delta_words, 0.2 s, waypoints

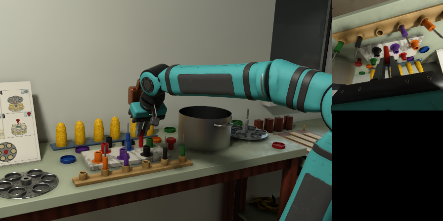R -73 370 1161, -24 87 44, -88 0 -47, 15. Camera 505, 1 24 97, 100 -3 0

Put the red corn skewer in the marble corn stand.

R left 57 up 8 away 43 tipaway 0 close 6
